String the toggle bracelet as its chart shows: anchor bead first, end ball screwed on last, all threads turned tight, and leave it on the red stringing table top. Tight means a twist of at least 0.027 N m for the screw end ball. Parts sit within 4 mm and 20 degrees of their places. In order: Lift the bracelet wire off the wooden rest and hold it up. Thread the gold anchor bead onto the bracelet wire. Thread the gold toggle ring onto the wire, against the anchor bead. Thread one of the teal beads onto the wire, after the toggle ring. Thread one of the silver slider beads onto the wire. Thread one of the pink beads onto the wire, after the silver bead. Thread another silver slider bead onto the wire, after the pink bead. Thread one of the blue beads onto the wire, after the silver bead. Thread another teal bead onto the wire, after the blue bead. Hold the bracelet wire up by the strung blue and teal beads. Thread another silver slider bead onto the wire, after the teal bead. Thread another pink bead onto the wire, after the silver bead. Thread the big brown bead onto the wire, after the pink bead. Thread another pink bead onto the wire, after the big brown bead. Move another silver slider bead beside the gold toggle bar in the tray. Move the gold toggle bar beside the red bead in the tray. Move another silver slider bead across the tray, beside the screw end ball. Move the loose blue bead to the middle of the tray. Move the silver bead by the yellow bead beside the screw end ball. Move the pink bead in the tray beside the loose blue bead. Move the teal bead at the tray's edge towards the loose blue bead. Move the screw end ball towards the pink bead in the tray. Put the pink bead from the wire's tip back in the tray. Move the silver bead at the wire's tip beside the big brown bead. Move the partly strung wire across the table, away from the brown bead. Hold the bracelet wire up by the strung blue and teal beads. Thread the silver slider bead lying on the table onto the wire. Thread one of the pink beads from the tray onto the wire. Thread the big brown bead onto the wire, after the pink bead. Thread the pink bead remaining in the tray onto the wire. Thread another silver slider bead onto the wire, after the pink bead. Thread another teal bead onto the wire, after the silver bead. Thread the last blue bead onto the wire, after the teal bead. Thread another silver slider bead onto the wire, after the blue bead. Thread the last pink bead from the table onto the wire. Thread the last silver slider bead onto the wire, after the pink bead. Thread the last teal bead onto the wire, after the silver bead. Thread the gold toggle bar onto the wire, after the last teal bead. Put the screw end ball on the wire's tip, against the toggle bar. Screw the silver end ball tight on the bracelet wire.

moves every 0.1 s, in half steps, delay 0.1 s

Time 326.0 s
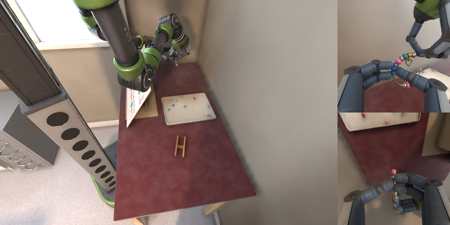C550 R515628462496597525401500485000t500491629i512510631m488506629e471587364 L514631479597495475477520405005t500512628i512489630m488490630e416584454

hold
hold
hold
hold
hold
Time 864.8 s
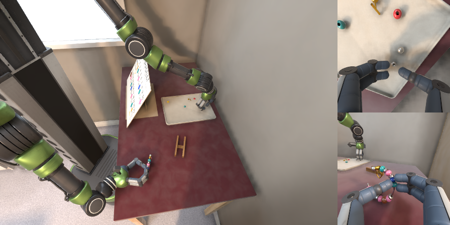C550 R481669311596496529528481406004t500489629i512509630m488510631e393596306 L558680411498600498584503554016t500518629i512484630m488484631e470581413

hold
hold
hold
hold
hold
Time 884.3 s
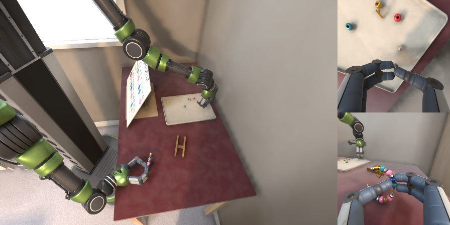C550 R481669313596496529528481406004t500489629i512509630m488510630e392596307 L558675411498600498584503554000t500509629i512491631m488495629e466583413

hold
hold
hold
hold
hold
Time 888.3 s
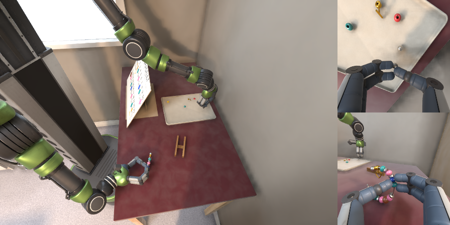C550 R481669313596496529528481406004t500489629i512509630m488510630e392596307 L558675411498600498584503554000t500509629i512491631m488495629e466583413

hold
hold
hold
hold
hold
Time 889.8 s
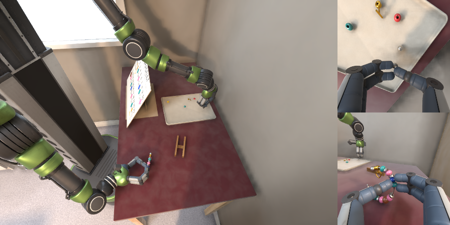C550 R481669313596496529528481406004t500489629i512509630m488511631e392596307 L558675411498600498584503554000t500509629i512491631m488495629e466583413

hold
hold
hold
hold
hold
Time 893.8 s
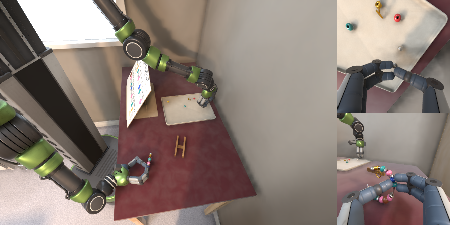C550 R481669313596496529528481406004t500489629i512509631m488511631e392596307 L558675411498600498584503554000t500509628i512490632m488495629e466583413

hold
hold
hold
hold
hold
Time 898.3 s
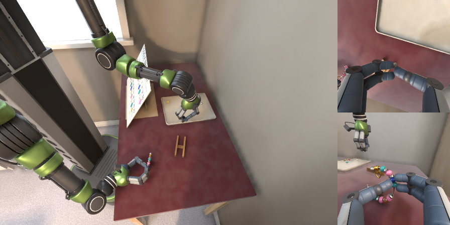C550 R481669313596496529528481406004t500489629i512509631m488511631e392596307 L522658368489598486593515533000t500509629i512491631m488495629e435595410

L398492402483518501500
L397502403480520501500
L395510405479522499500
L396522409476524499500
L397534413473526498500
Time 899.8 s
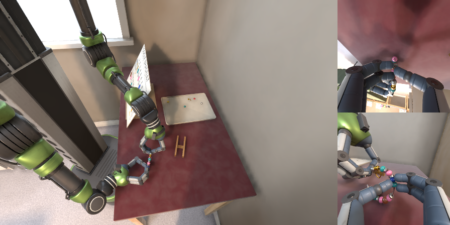C550 R481669313596496529528481406004t500489629i512509631m488511631e393596307 L482671330481588456598515487000t500509629i512491631m488495629e418598418

hold
hold
hold
hold
hold
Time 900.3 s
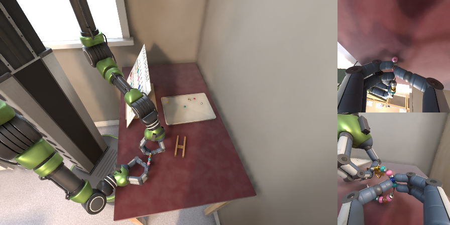C550 R481669313596496529528481406004t500489629i512509631m488511631e393596307 L482672329481588456598515487000t500509629i512491631m488495629e418598418

L500500503
hold
Rt500503499i500497498
Lt500497498i500503498
hold
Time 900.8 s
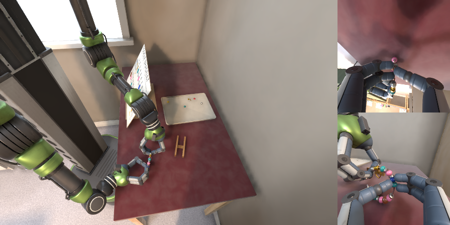C550 R481669313596496529528481406004t500489629i512509631m488511631e393596307 L482672329481588456598515487000t500509629i512491631m488495629e418598418

hold
hold
hold
hold
hold
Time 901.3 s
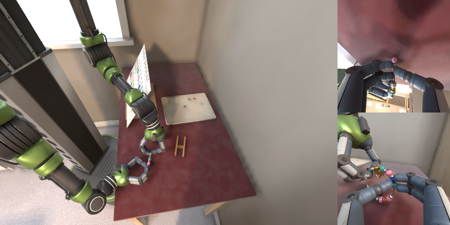C550 R481669313596496529528481406004t500489629i512509630m488511631e393596307 L482672329481588456598515487000t500508629i512491631m488495629e418598418

hold
hold
hold
hold
hold
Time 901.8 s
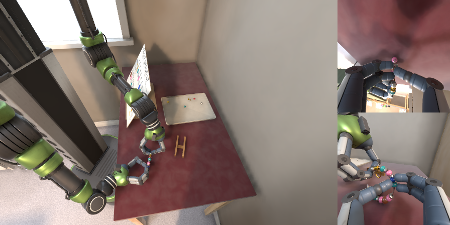C550 R481669313596496529528481406004t500489629i512509630m488511631e393596307 L482672329481588456598515487000t500508629i512491631m488495629e418598418

hold
hold
hold
hold
hold
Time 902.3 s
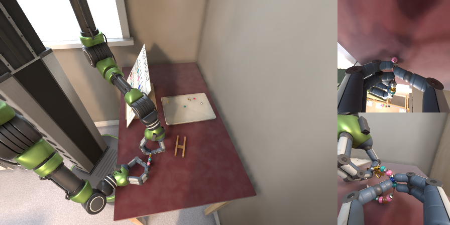C550 R481669313596496529528481406004t500489629i512509630m488511631e393596307 L482672329481588456598515487000t500508629i512491631m488495629e418598418

hold
hold
hold
hold
hold
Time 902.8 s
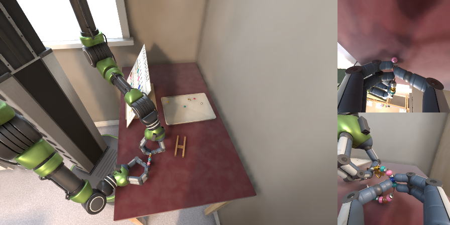C550 R481669313596496529528481406004t500489629i512509630m488511631e393596307 L482672329481588456598515487000t500508629i512491631m488495629e418598418

hold
hold
hold
hold
hold
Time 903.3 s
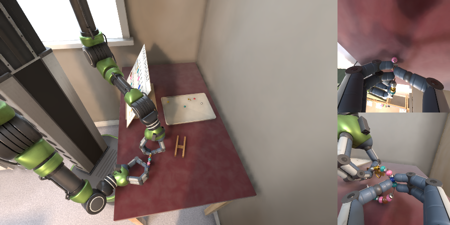C550 R481669313596496529528481406004t500489629i512509630m488511631e393596307 L482672329481588456598515487000t500508629i512491631m488495629e418598418

hold
hold
hold
hold
hold
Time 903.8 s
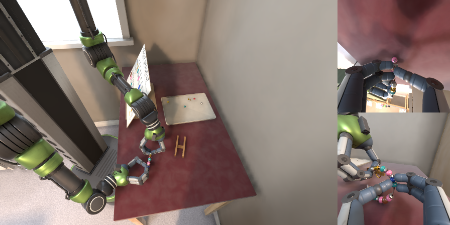C550 R481669313596496529528481406004t500489629i512509630m488511631e393596307 L482672329481588456598515487000t500508629i512491631m488495629e418598418

hold
hold
hold
hold
hold
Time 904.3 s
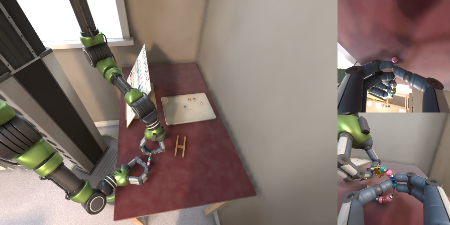C550 R481669313596496529528481406004t500489629i512509630m488511631e393596307 L482672329481588456598515487000t500508629i512491631m488495629e418598418

hold
hold
hold
hold
hold
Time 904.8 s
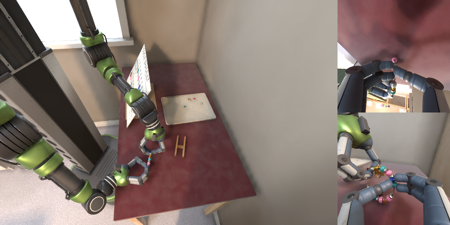C550 R481669313596496529528481406004t500489629i512509630m488511631e393596307 L482672329481588456598515487000t500508629i512491631m488495629e418598418

hold
hold
hold
hold
hold
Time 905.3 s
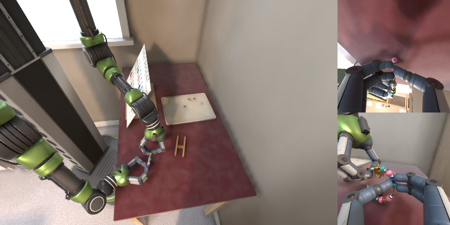C550 R481669313596496529528481406004t500489629i512509630m488511631e393596307 L482672329481588456598515487000t500508629i512491631m488495629e418598418

hold
hold
hold
hold
hold
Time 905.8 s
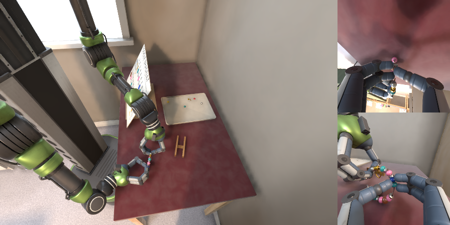C550 R481669313596496529528481406004t500489629i512509630m488511631e393596307 L482672329481588456598515487000t500508629i512491631m488495629e418598418

hold
hold
hold
hold
hold
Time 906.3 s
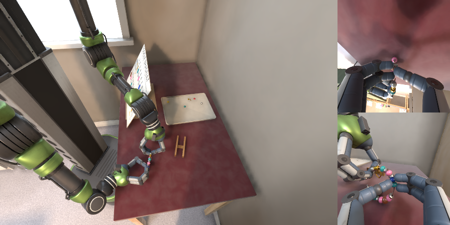C550 R481669313596496529528481406004t500489629i512509630m488511631e393596307 L482672329481588456598515487000t500508629i512491631m488495629e418598418

hold
hold
hold
hold
hold
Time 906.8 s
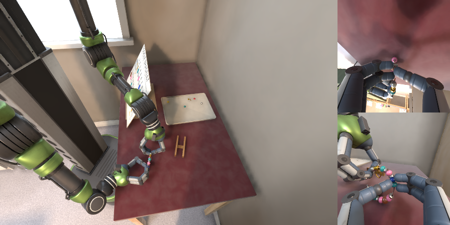C550 R481669313596496529528481406004t500489629i512509630m488511631e393596307 L482672329481588456598515487000t500508629i512491631m488495629e418598418

hold
hold
hold
hold
hold
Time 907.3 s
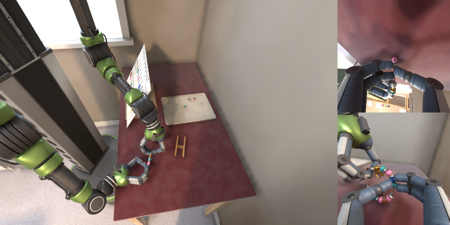C550 R481669313596496529528481406004t500489629i512509630m488511631e393596307 L482672329481588456598515487000t500508629i512491631m488495629e418598418

hold
hold
hold
hold
hold
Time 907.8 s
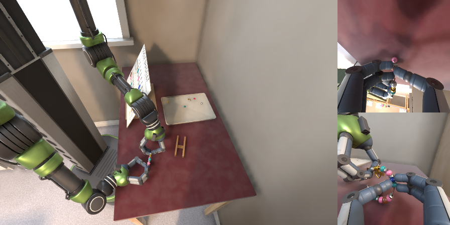C550 R481669313596496529528481406004t500489629i512509630m488511631e393596307 L482672329481588456598515487000t500508629i512491631m488495629e418598418

hold
hold
hold
hold
hold
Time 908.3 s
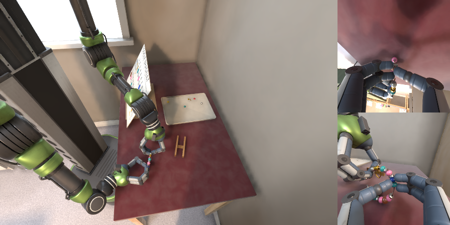C550 R481669313596496529528481406004t500489629i512509630m488511631e393596307 L482672329481588456598515487000t500508629i512491631m488495629e418598418

hold
hold
hold
hold
hold
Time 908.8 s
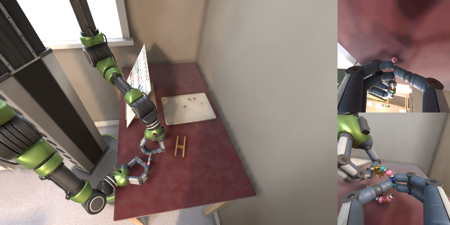C550 R481669313596496529528481406004t500489629i512509630m488511631e393596307 L482672329481588456598515487000t500508629i512491631m488495629e418598418

hold
hold
hold
hold
hold
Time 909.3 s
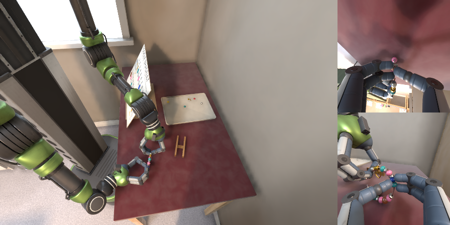C550 R481669313596496529528481406004t500489629i512509630m488511631e393596307 L482672329481588456598515487000t500508629i512491631m488495629e418598418

hold
hold
hold
hold
hold
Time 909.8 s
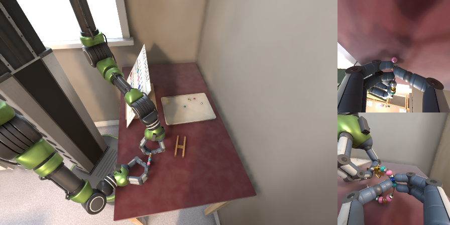C550 R481669313596496529528481406004t500489629i512509630m488511631e393596307 L482672329481588456598515487000t500508629i512491631m488495629e418598418

hold
hold
hold
hold
hold
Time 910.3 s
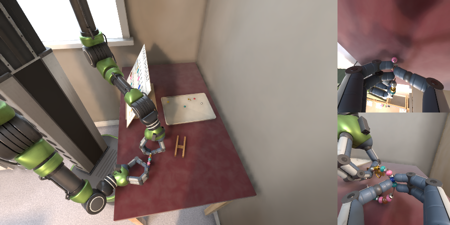C550 R481669313596496529528481406004t500489629i512509630m488511631e393596307 L482672329481588456598515487000t500508629i512491631m488495629e418598418

hold
hold
hold
hold
hold
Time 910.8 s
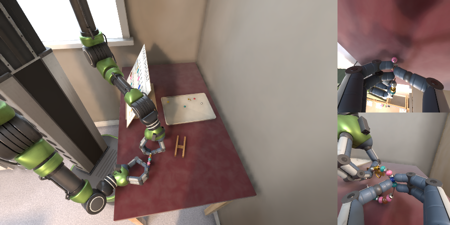C550 R481669313596496529528481406004t500489629i512509630m488511631e393596307 L482672329481588456598515487000t500508629i512491631m488495629e418598418

hold
hold
hold
hold
hold
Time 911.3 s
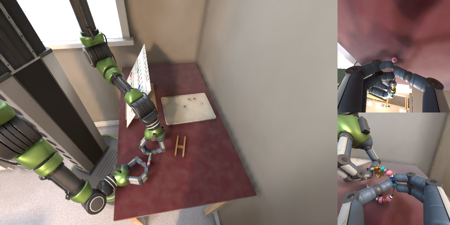C550 R481669313596496529528481406004t500489629i512509630m488511631e393596307 L482672329481588456598515487000t500508629i512491631m488495629e418598418

hold
hold
hold
hold
hold
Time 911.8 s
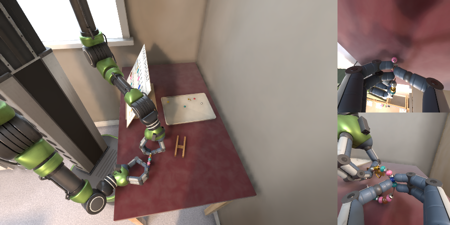C550 R481669313596496529528481406004t500489629i512509630m488511631e393596307 L482672329481588456598515487000t500508629i512491631m488495629e418598418

hold
hold
hold
hold
L500500503
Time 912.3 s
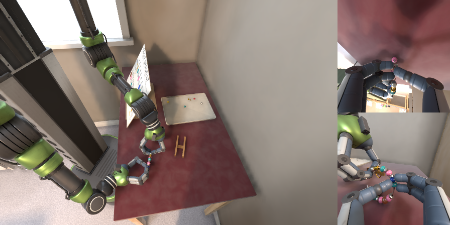C550 R481669313596496529528481406004t500489629i512509630m488511631e393596307 L482672329481588456598515487000t500508629i512491631m488495629e418598418

L504500505
L508500509
L514498512
L519494511
L515492506
